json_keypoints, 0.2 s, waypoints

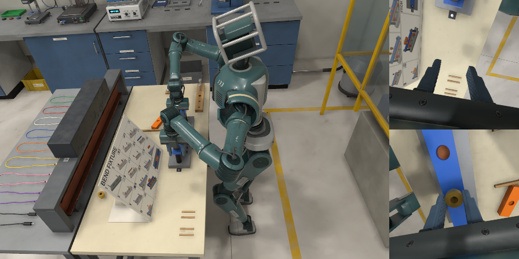R 342 28 142, 0 0 -100, 100 0 0, 29. L 315 342 216, 1 0 -100, -100 0 -1, 45. Base. Camera 111 1160 1099, 10 -73 -67, -99 -6 -9
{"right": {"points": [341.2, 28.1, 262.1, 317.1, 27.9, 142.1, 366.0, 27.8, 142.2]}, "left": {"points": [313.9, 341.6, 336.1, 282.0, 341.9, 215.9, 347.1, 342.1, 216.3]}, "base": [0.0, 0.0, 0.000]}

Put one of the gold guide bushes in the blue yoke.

{"right": {"points": [342.1, 27.5, 258.1, 331.7, 28.2, 138.2, 351.5, 24.8, 138.1]}, "left": {"points": [314.9, 341.6, 335.8, 282.9, 342.0, 215.6, 347.9, 342.1, 215.9]}, "base": [0.1, 0.1, 0.000]}
